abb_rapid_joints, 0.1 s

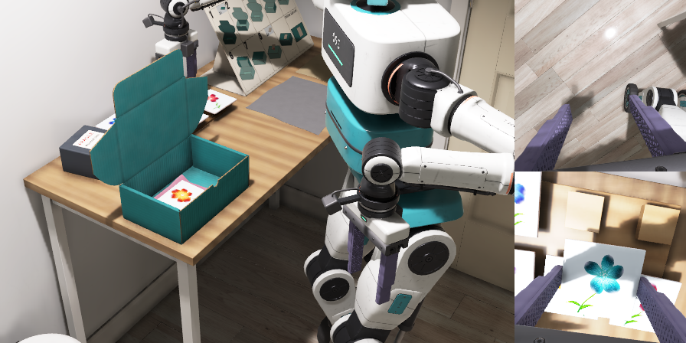R joints 76 76 -85 91 -94 80 -120, 432 -483 90, 0 0 -100, -71 -70 0, 99. L joints 90 118 -87 138 -88 92 -145, 209 440 174, 0 0 -100, 26 -97 0, 78. Torso joints 376. Base. Camera 615 1375 1106, -17 -80 -57, -98 21 0
T_ROB_R: MoveAbsJ [75.5,76.4,-85.4,90.9,-93.9,80.4,-120.1], vmax, fine, tool0;
T_ROB_R: g_MoveTo 99.4;
T_ROB_L: MoveAbsJ [89.8,118.3,-86.9,138.2,-87.7,91.9,-144.9], vmax, fine, tool0;
T_ROB_L: g_MoveTo 78.3;
Set_torso [375.8];
Set_base [0.0,0.0,0.0];

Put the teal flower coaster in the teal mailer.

T_ROB_R: MoveAbsJ [74.2,81.9,-85.3,101.0,-94.2,79.8,-115.5], vmax, fine, tool0;
T_ROB_R: g_MoveTo 88.4;
T_ROB_L: MoveAbsJ [89.8,118.4,-87.0,138.3,-87.7,91.9,-145.0], vmax, fine, tool0;
Set_base [0.1,0.0,0.0];
